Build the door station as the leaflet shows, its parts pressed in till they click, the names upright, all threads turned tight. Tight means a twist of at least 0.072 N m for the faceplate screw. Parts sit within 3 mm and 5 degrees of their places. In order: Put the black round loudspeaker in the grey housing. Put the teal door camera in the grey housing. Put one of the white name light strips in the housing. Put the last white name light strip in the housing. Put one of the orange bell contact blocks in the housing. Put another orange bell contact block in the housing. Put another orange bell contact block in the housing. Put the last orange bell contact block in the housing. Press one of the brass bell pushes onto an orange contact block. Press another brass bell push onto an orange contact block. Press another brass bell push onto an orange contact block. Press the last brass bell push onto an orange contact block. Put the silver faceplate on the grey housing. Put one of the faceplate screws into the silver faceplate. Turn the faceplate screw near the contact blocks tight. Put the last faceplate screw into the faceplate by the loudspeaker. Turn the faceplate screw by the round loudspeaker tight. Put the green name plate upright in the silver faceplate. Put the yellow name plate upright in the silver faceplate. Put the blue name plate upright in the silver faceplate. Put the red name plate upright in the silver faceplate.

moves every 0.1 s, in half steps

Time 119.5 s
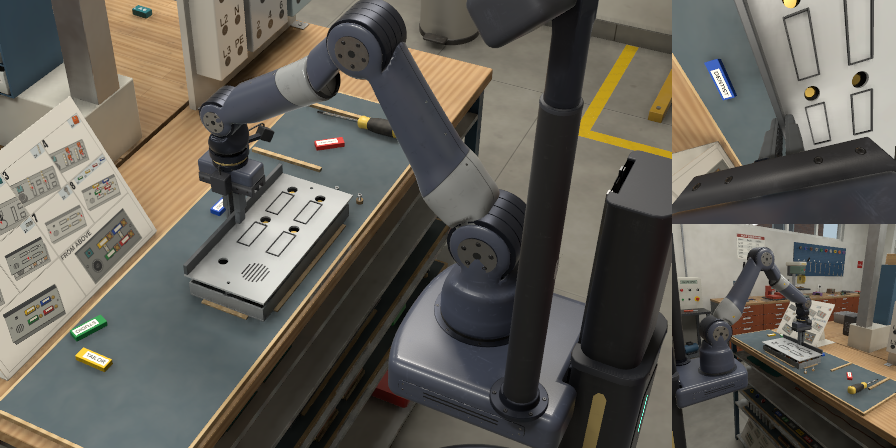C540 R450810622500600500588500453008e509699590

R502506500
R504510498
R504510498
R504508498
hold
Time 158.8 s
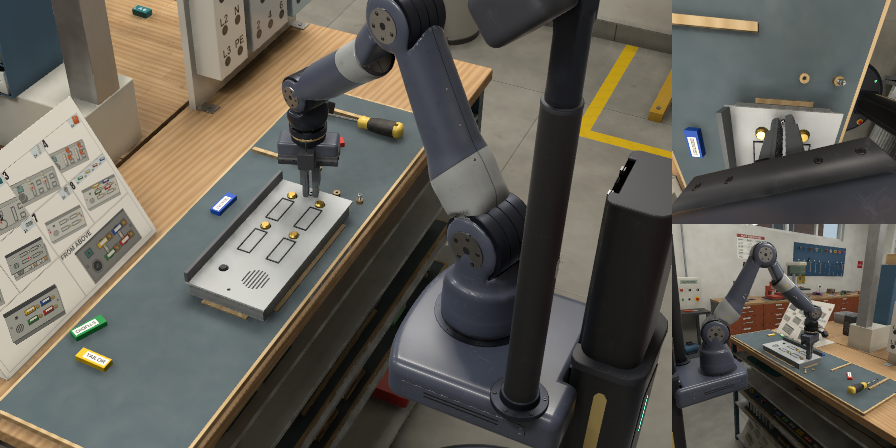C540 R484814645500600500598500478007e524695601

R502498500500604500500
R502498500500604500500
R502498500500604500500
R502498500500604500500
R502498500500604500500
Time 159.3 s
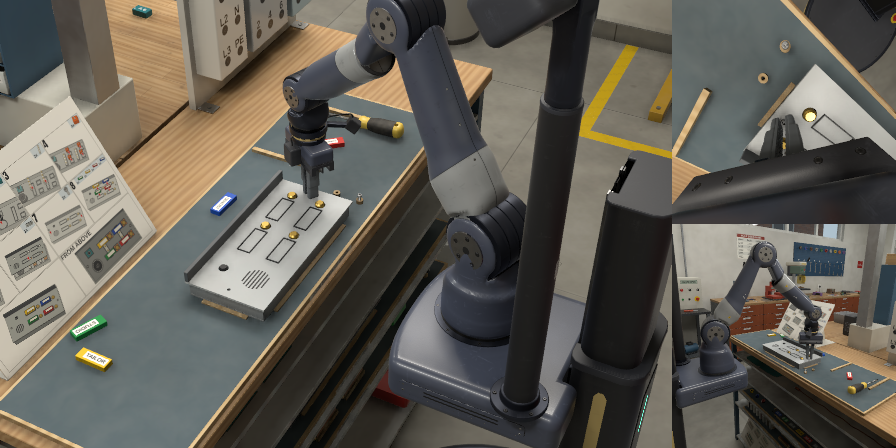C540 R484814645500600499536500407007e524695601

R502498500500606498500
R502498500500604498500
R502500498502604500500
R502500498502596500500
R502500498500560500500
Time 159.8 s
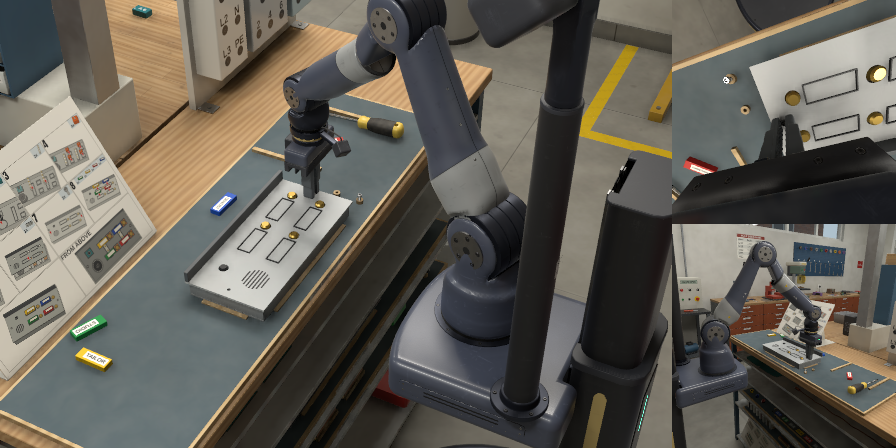C540 R484814645500600500448500415008e524695601

hold
R500500500500504500500
hold
hold
R500500500500500500516
hold
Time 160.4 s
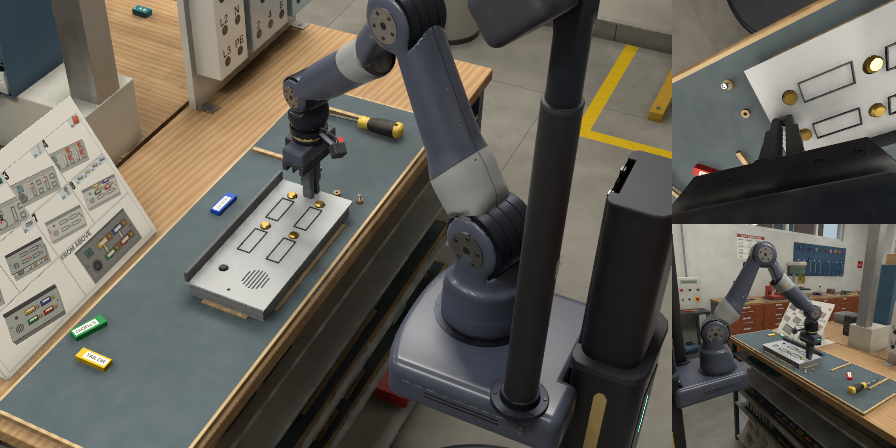C540 R484814645500600500444500417007e524695601

R500498500
hold
hold
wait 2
R502496498
hold
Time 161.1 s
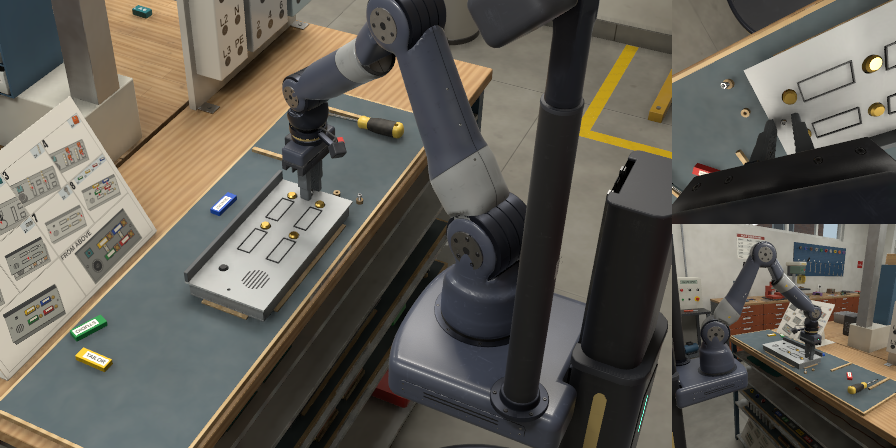C540 R484814645500600500444500417023e524695601

hold
hold
R512484503500496500500
R526470504500492500500
R554472507500482500500
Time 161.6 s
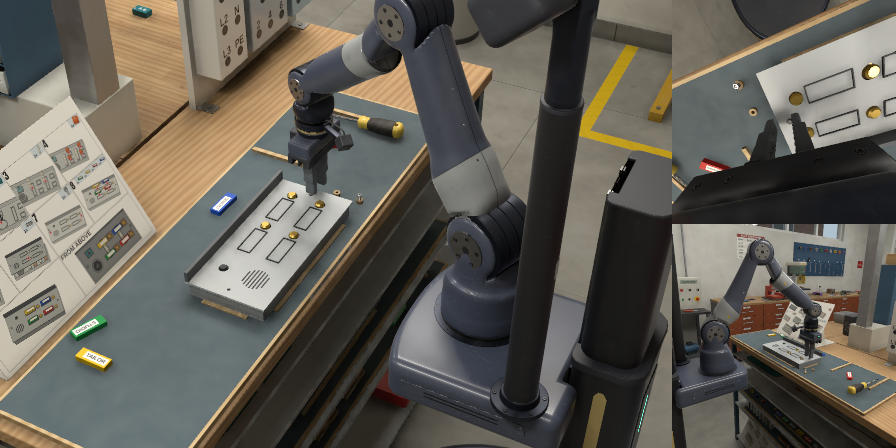C540 R488810646500600500448500415023e527693600

R577484513500472500500
R587502513500470500500
R579518513500472500500
R556528507500482500500
R530530504
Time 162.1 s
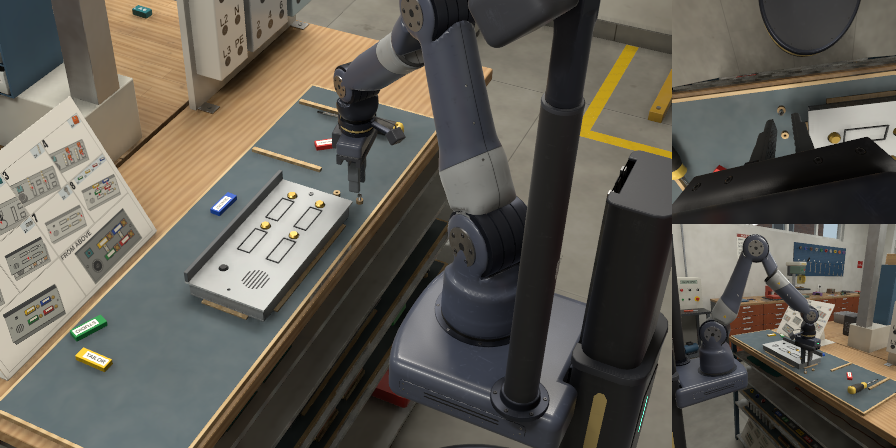C540 R507813649500600500468500405023e535690600

R510520501
hold
hold
hold
R502508500
R502516500
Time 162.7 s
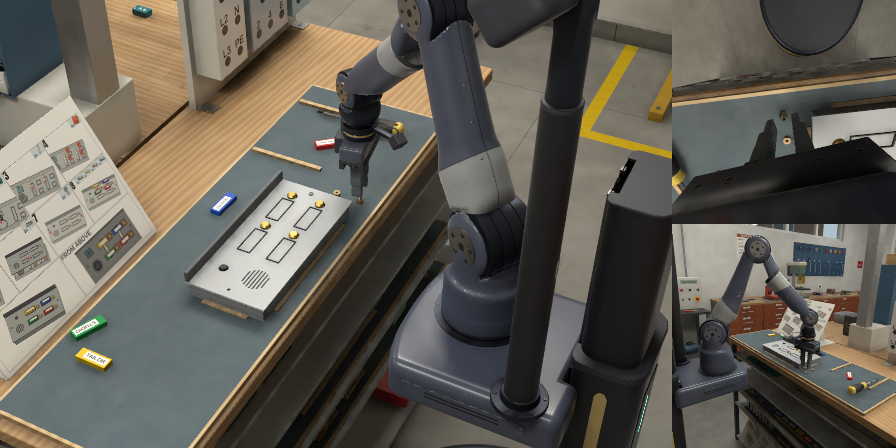C540 R507816649500600500468500405023e535692602

R502520500
R500516500
R500510500
hold
hold
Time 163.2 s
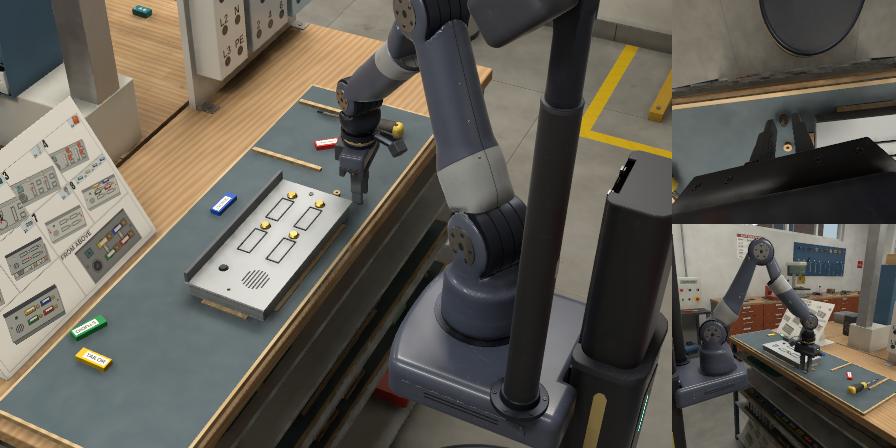C540 R507819649500600500468500405023e533693605

hold
R500498500500500500476
hold
hold
hold
hold
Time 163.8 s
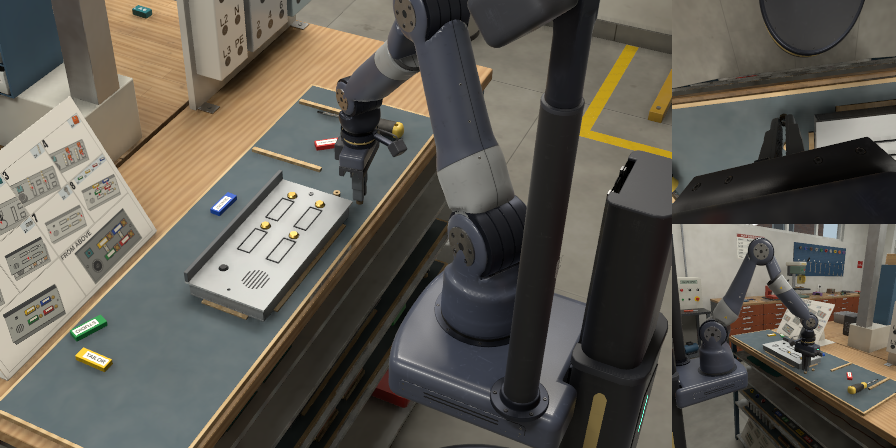C540 R507819649500600500468500405008e533693605

hold
R502488498500498500500
R500468498
R496456494500484500500
R487454483500458500500
R480462475500434500500
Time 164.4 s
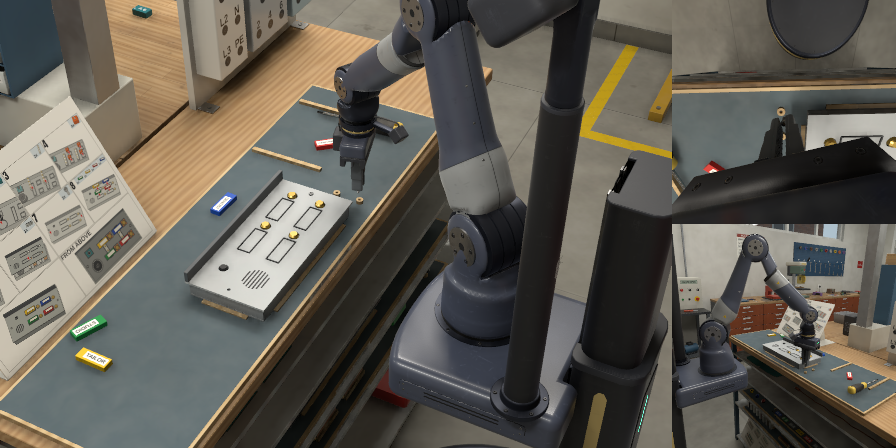C540 R506811647500600500483500401008e536690599

R476474470498420500500
R474484468498414500500
R474488468500412500500
R474492466500410500500
R474496466498410502500
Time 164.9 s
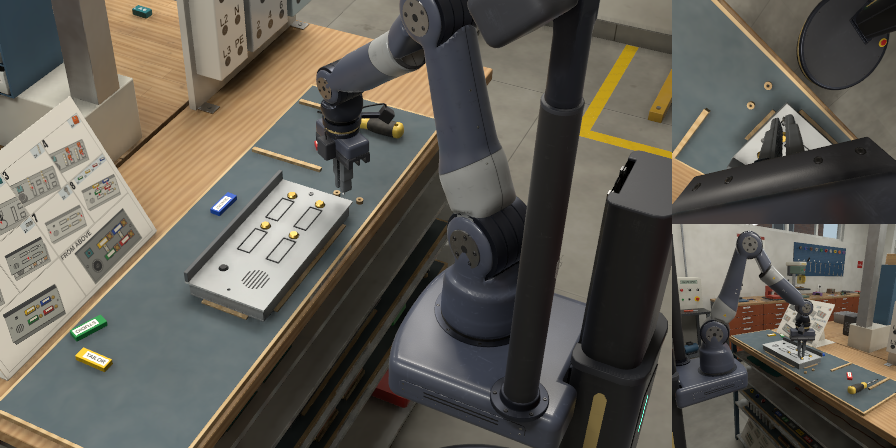C540 R499806639501600500560500420008e535687592

R474498466498410502500
R474498468500410500500
R472498466500408500500
R472498466498410500500
R474500468498410502500
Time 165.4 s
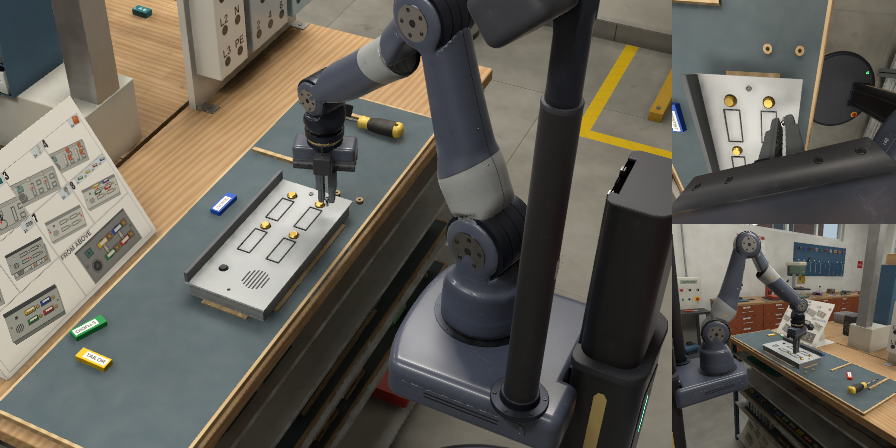C540 R491806630501600500600499494008e533687588

R474500468500410502500
R474498468500410500500
R472498466500410500500
R474500468498410500500
R474500468498410502500
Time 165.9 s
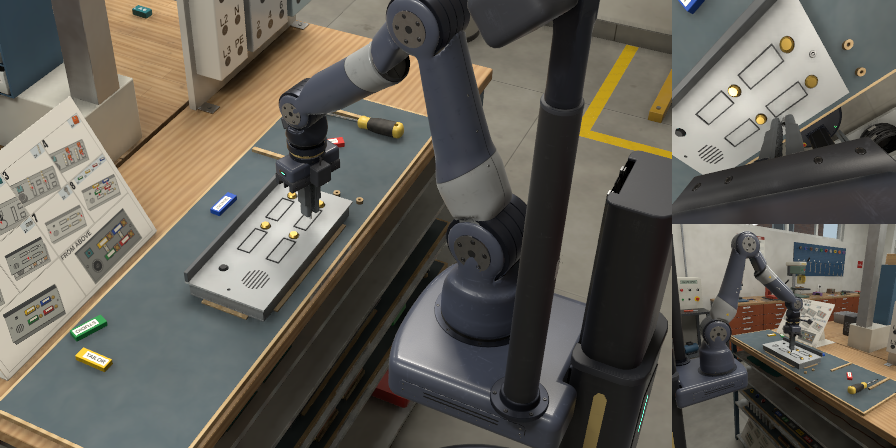C540 R483806621501600500570499572008e530687585

R474500468498410502500
R474500466500410500500
R474498466500410500500
R474498468500410502500
R474500468498410502500
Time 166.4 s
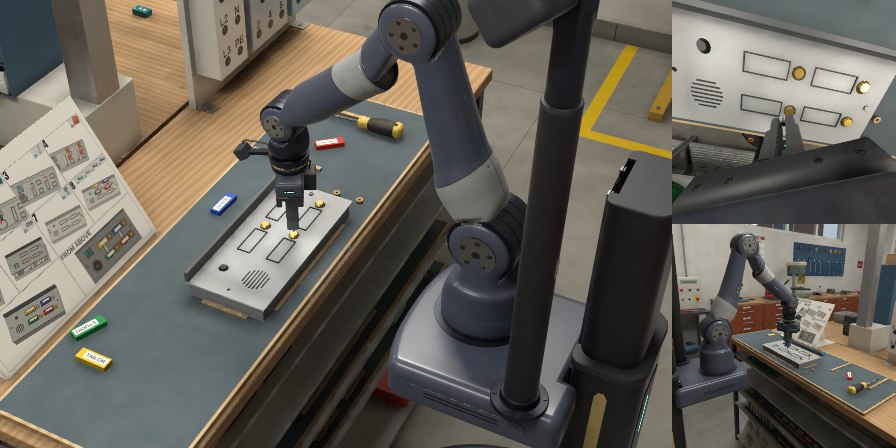C540 R476806612500600500491500600008e527687582

R474500466498410500500
R474500466500408500500
R472500468500408502500
R472500468500410502500
R474500466500410500500
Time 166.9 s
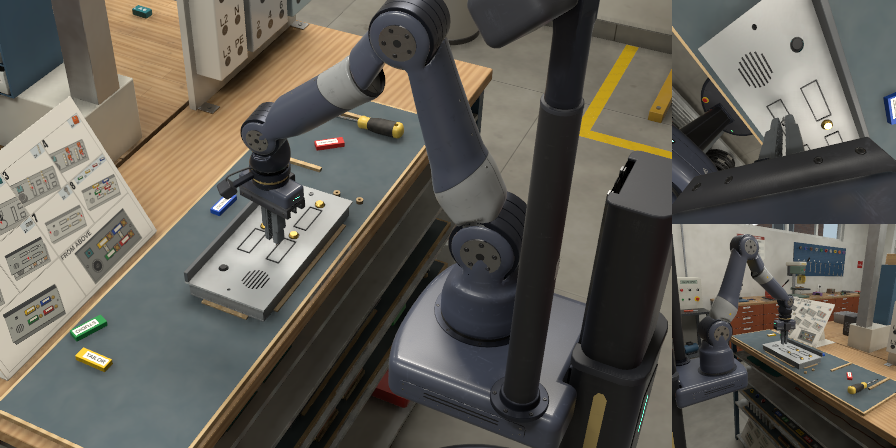C540 R468806603500600500419500558008e523688579

R474500466500410500500
R474500468498410500500
R474500470498410500500
R474500468498410502500
R474500466500408502500
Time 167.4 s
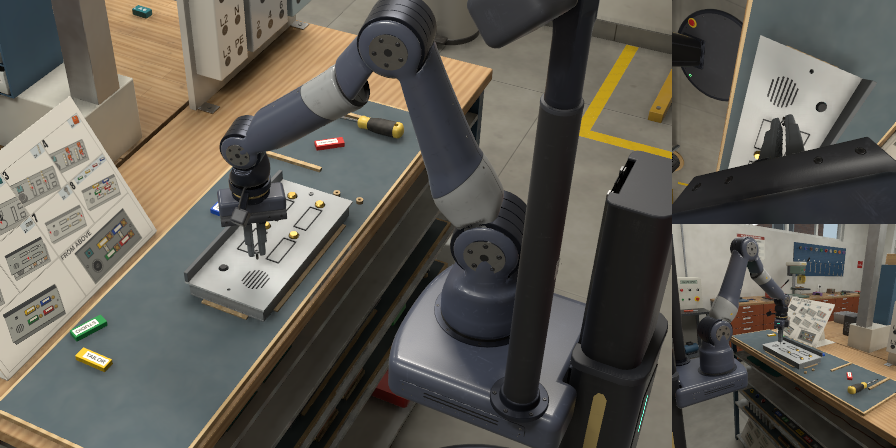C540 R460807594501600500403500476008e519689576

R474502466500410502500
R474502468498412500500
R474502470498410500500
R474504468500424502500
R476504468500454502500
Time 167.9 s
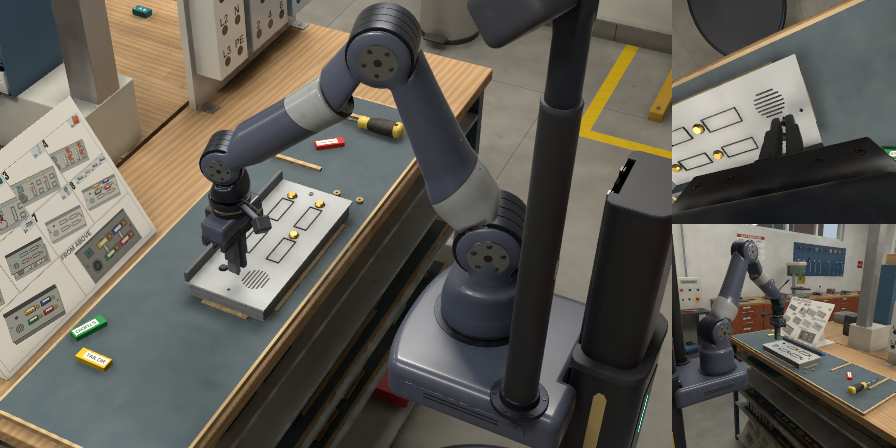C540 R453808585500600500451500413008e514692573

R480506473500478500500
R485508481
R493508490
R498502496498500502500
hold
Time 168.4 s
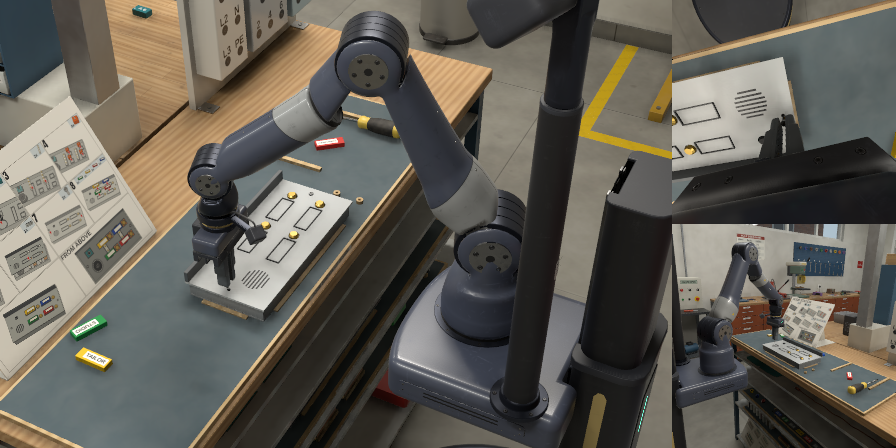C540 R449810580500600500460500408008e511693571

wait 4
R502498502
hold
hold
hold
R502504500502500500500
R504508500
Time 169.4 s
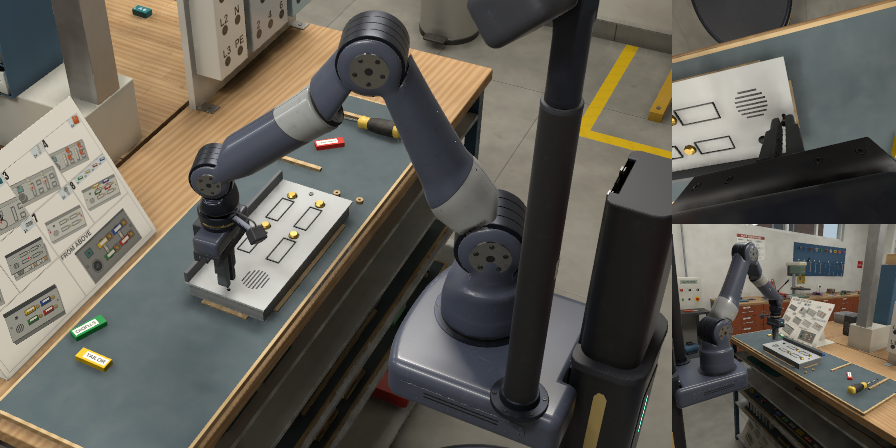C540 R449810580500600500460500408008e511693571

R504510498
R504510500
R502510500
R502510500
hold
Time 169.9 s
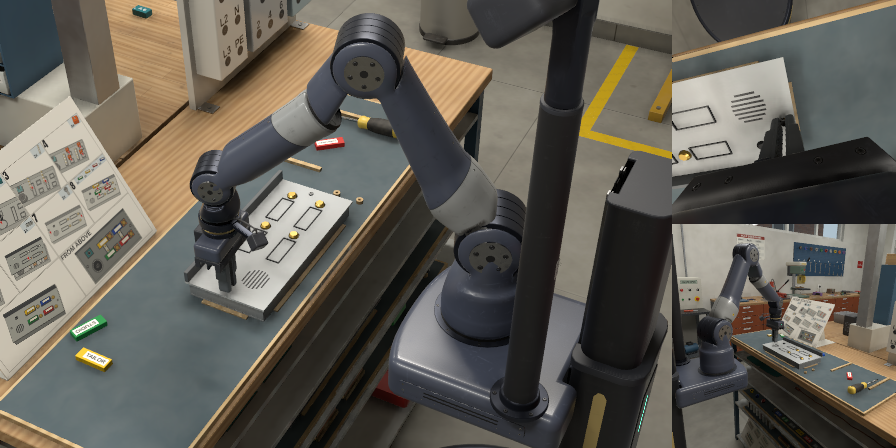C540 R449813580500600500460500408008e509694571

hold
R502498502
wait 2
R502502500
R502504500
R502506500
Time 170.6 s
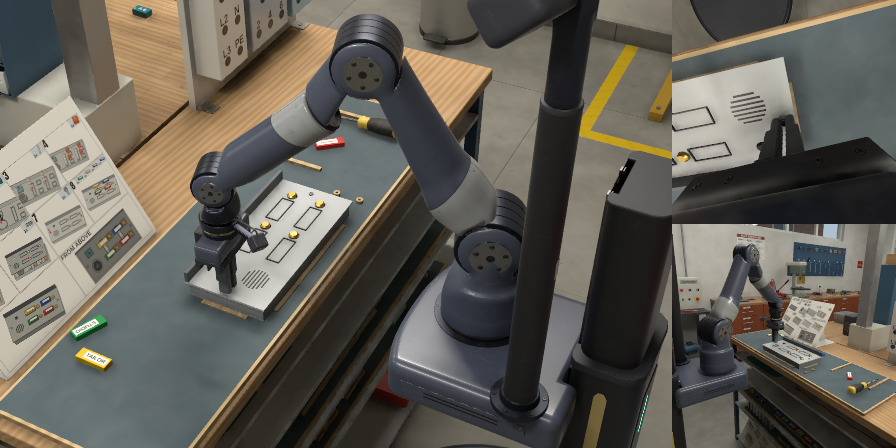C540 R449814580500600500460500408008e508695571

R502506500
hold
R502504502500508500500
R502504502500546500500
R502504502500586500500
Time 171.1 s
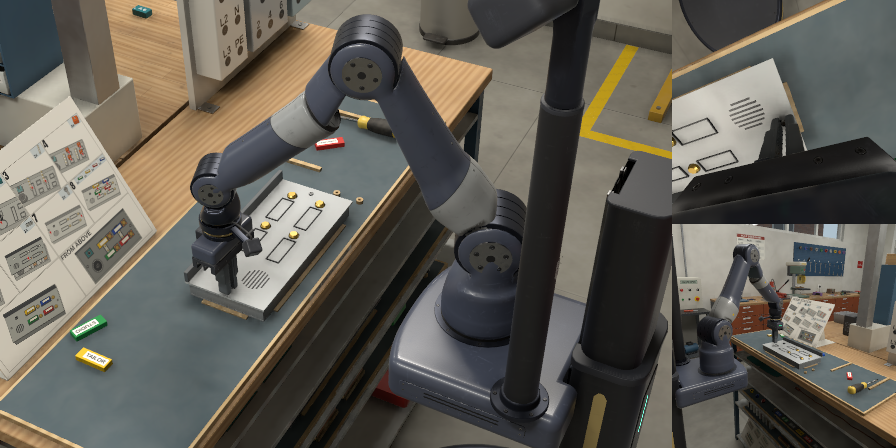C540 R449814580500600500440500420008e508695571

R502504502500604500500
R502504500500610500500
R502504500500612500500
R502504502500610500500
R502504502500608500500
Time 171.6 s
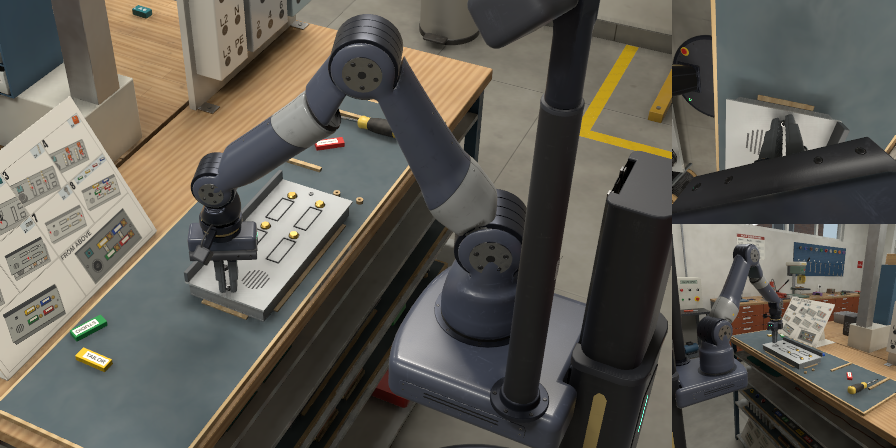C540 R449814580500600500400500510008e508695571

R502504502500610498500
R500504502500610498500
R500504502502612500500
R500504502502610500500
R500504502500608500500
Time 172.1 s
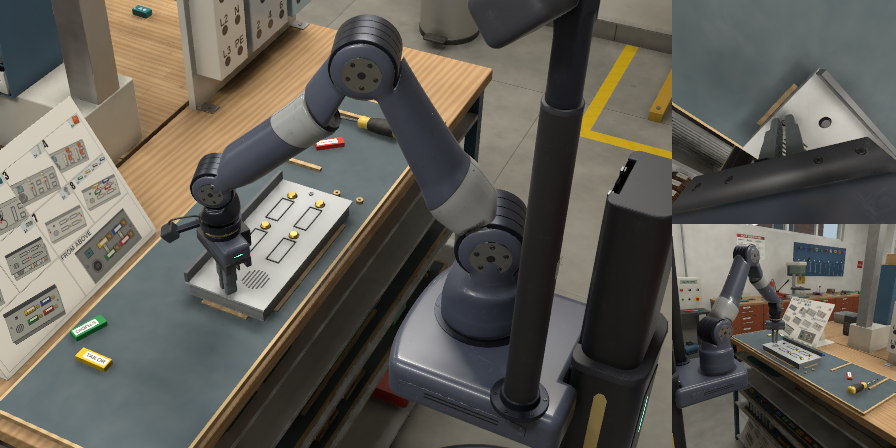C540 R449814580500600500457500591008e508695571

R500504502500610500500
R500504502500610500500
R500504502502610500500
R500504502502610500500
R500502502500610500500
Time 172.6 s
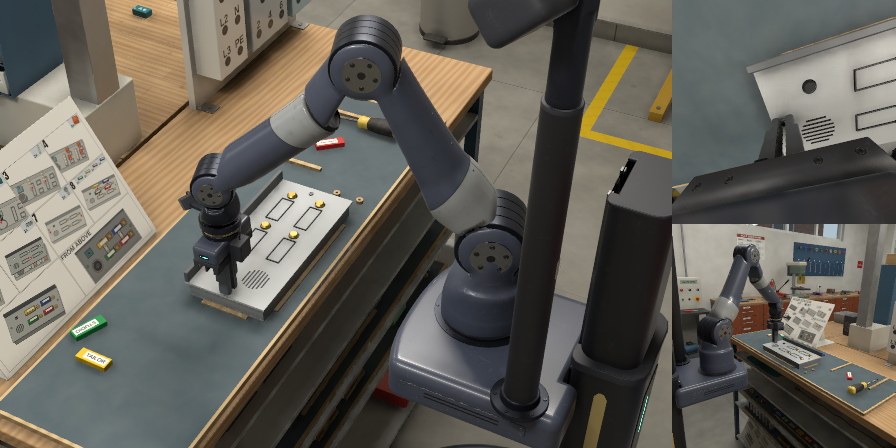C540 R449814580501600500556500583008e508695571

R500502502500610500500
R500502502502610500500
R500502502502610500500
R500502502502610500500
R500502502502610502500
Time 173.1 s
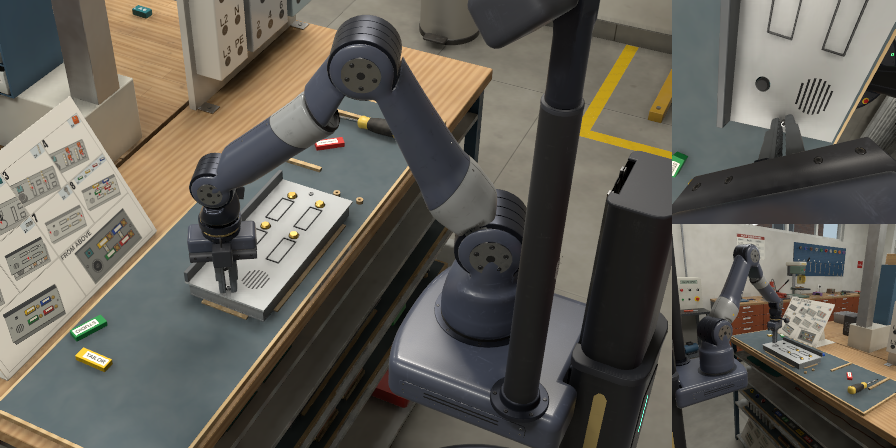C540 R449814580501600500600499495008e508695571

R502502502502612502500
R502502502500610500500
R502502502500608500500
R502502502502610500500
R502502502502610500500
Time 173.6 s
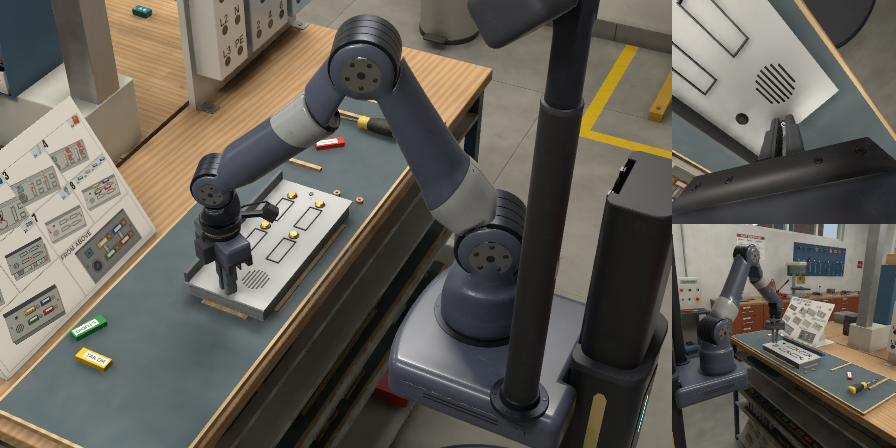C540 R449814580500600500547500412008e508695571

R502502502500602500500
R502502502500564500500
R502502502500524500500
hold
hold
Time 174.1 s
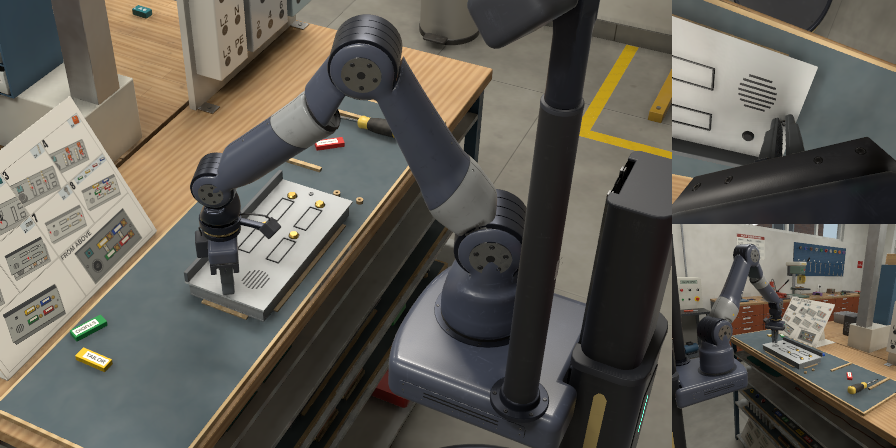C540 R449814580500600500510499401008e508695571

R502502502502500500510
R502502502502500500507
R502500500500500500500
hold
R500500500500492500500
R500500500500454500500
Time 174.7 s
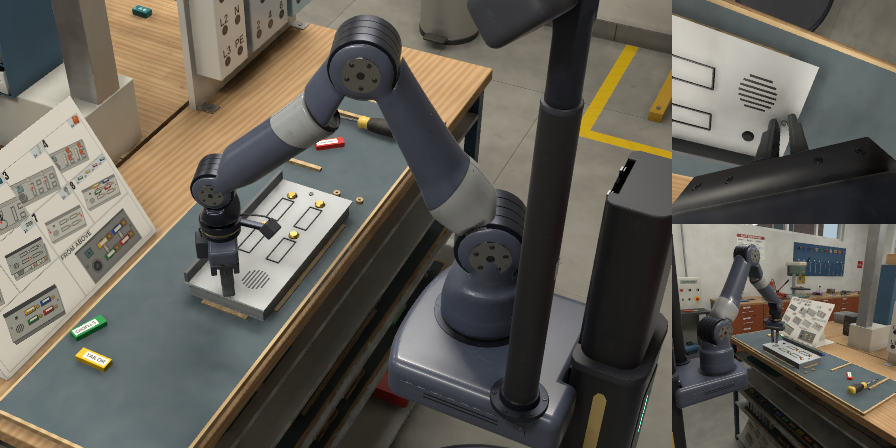C540 R449815580500600500512500401015e508695571

R502498500500414500500
R502498502498396500500
R502498502498392500500
R502498500500390500500
R502498500500390500500
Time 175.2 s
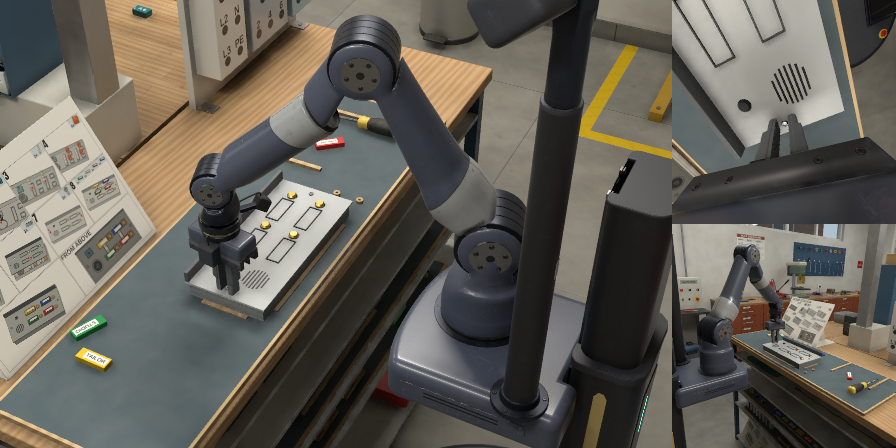C540 R449814580501600500587500451015e508695571

R502498500498392500500
R502498502498392500500
R502498502500390502500
R502498500500392502500
R502498500498390500500
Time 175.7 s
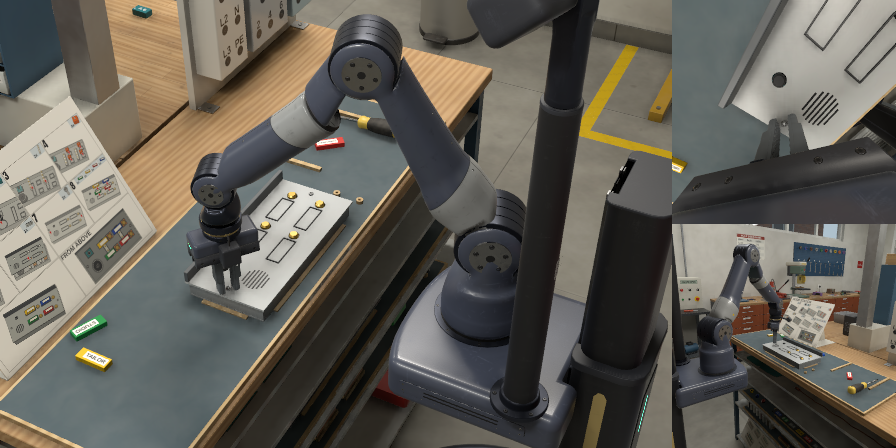C540 R449814580500600500587500549015e508695571

R502498500498392500500
R502500500500392500500
R502500500500390500500
R502498500500392500500
R502498502500392500500
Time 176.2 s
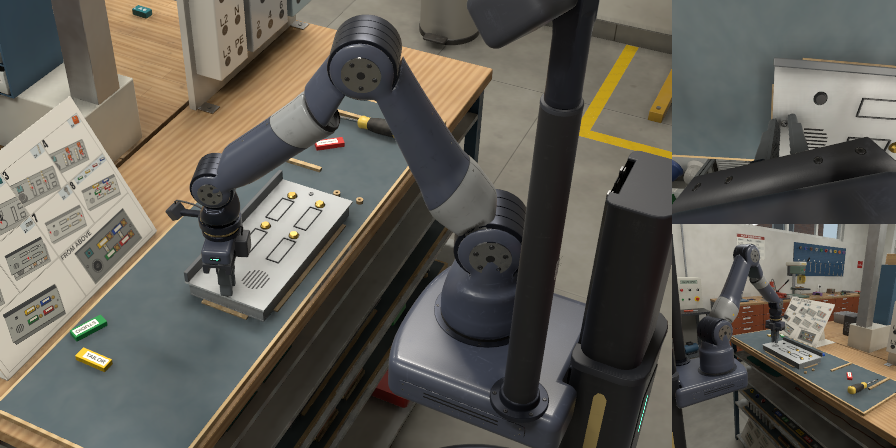C540 R449814580500600500502500600015e508695571

R502498502500392500500
R502500500500390500500
R502500500498390500500
R502498500498392500500
R502498502500390500500
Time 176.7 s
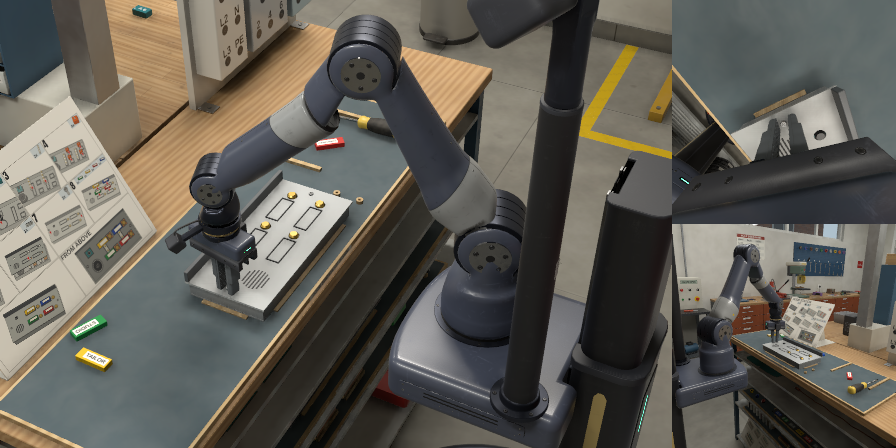C540 R449814580501600500415501553015e508695571

R502498500500390502500
R502500500500392502500
R502500502500392500500
R502498500500392500500
R502498500498390500500
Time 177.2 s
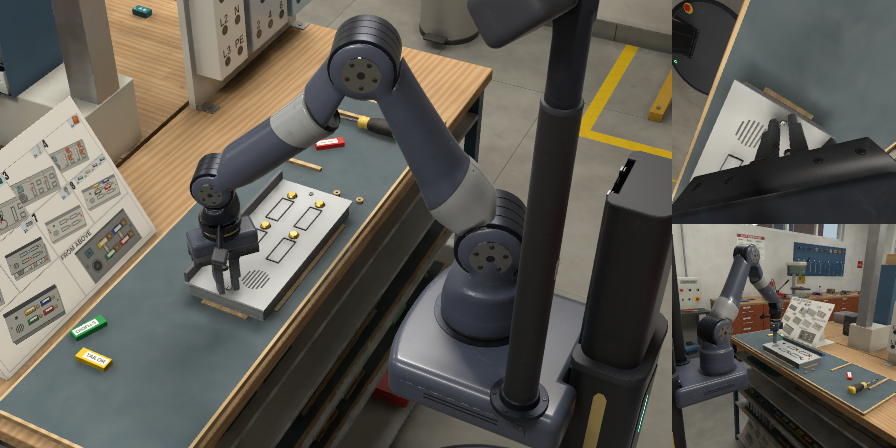C540 R449814580500600500411500455015e508695571

R502498500498390500500
R502500502500400500500
R502500500500436500500
R502498500
hold
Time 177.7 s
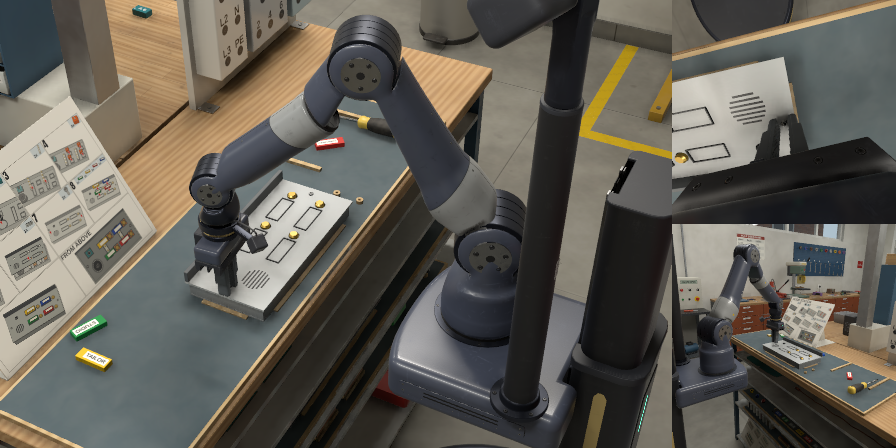C540 R449814580501600500461500408015e508695571

R502498502500500502500
hold
hold
R502500500500500500485
hold
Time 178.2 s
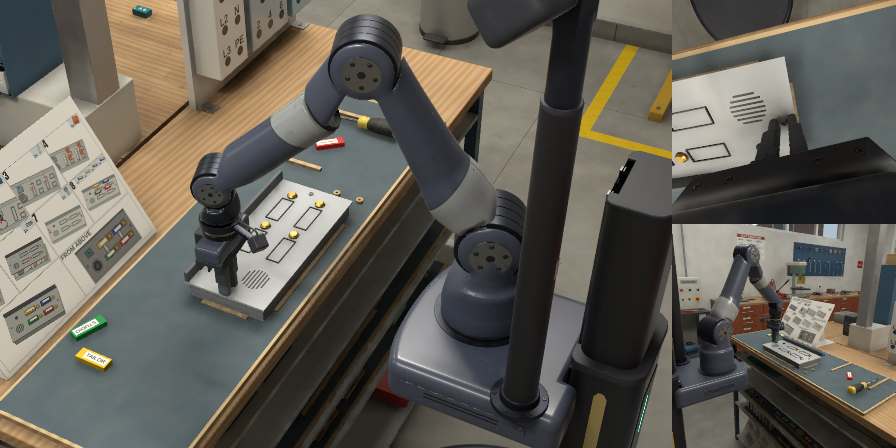C540 R449814580500600500461500408010e508695571

hold
hold
R502498500500508500500
R502498500500546500500
R502498500500586500500
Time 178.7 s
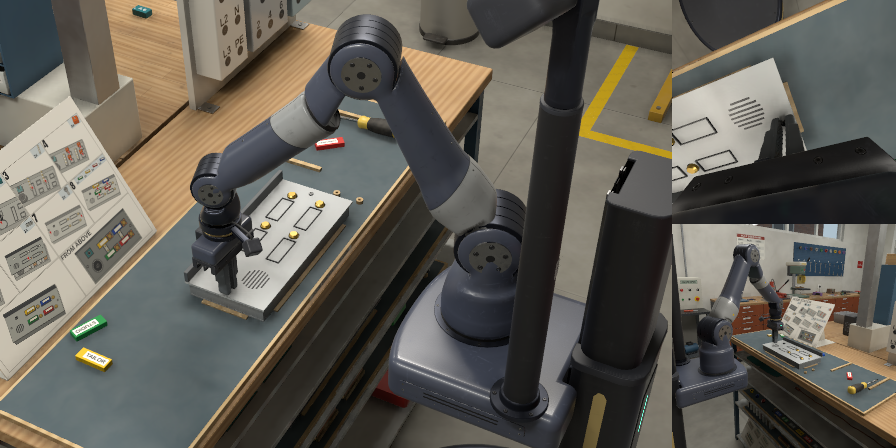C540 R449814580500600500440500420008e508695571

R502498500500606500500
R502498500500608500500
R502498500500608500500
R502498500500610500500
R502498500500610498500
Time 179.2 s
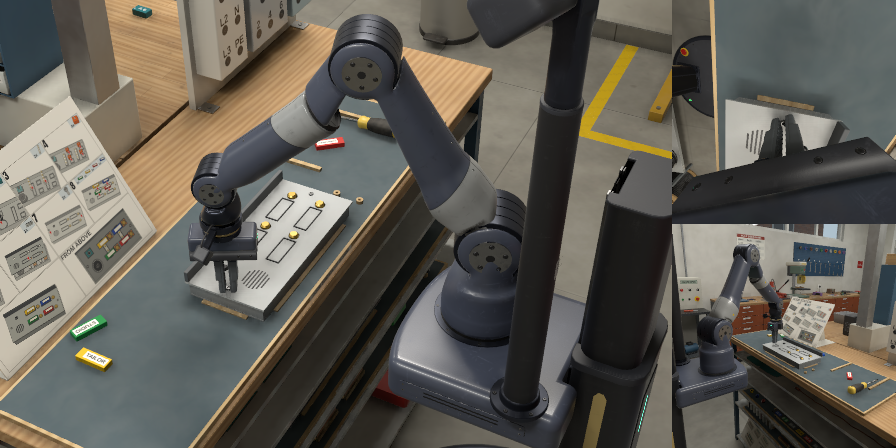C540 R449814580500600500401500511008e508695571

R502498500500608498500
R500498500502608500500
R500498500502610500500
R500498500500608500500
R500498500500610500500
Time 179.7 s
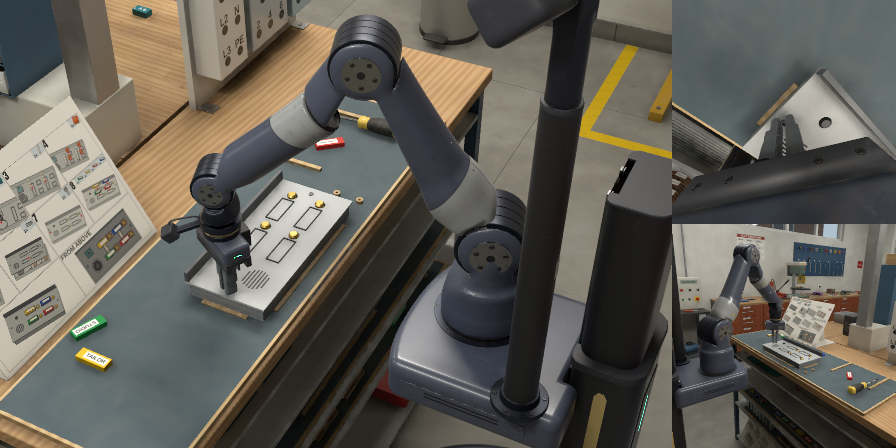C540 R449814580501600500458500591008e508695571

R500498500500610502500
R500498502500608502500
R500498502500610500500
R500498502500608500500
R500498502502608500500
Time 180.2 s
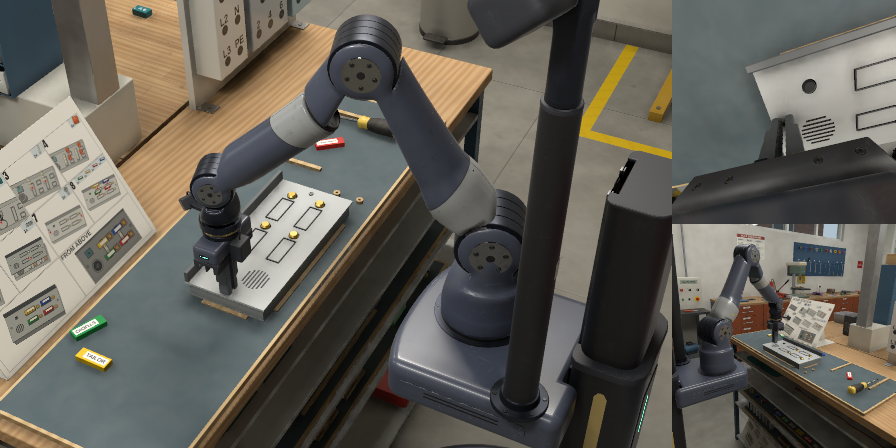C540 R449814580501600500556500583008e508695571

R500498502502610500500
R500498502502608500500
R500498502502610502500
R500498502502608502500
R500498502500608500500
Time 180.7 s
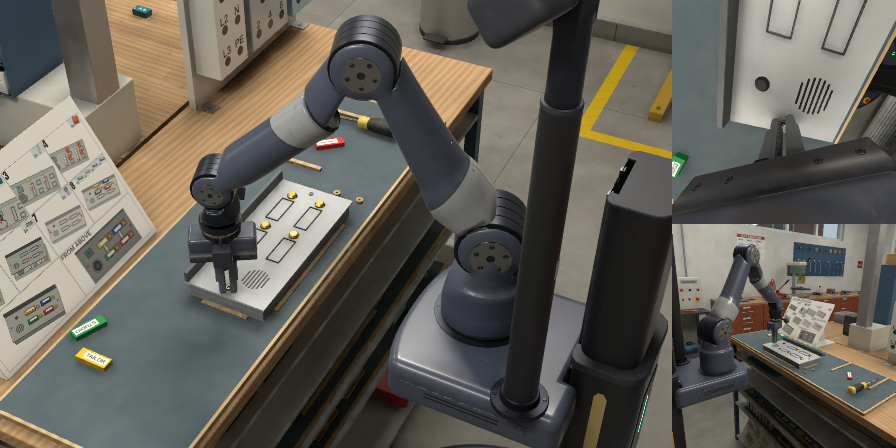C540 R449814580500600500600500495008e508695571

R502498502500610500500
R502498502502610500500
R502498502502608500500
R502498502502610500500
R502496502502608500500
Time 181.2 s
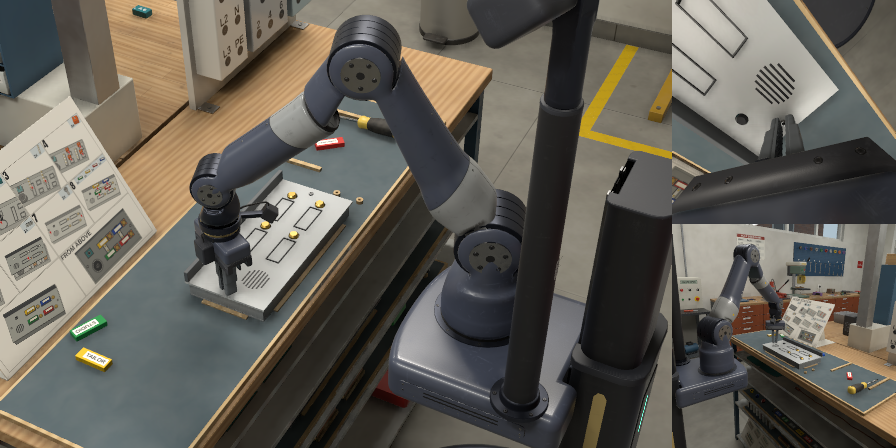C540 R449814580501600500546500411008e508695571

R502496502502602500500
R502496502500564500500
R502496502500522500500
hold
hold
R502496502500500502510
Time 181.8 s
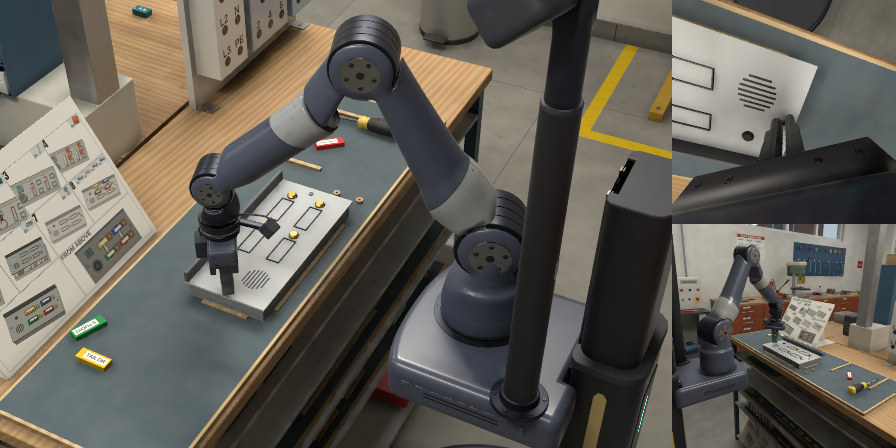C540 R449814580501600500510500400008e508695571

R502496502500500500507
hold
hold
R502500500500492502500
R502500500500454502500
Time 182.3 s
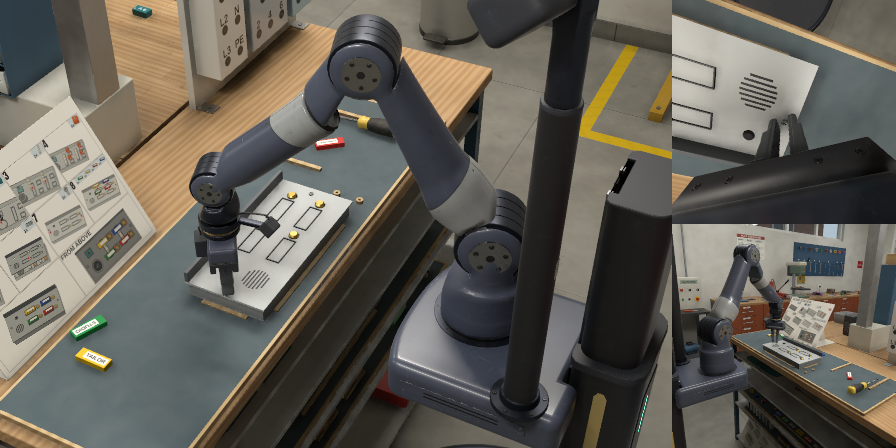C540 R449814580500600500512500401015e508695571

R502500500500414500500
R502500500500394500500
R502498500500392500500
R502498500500390500500
R502498500500392500500
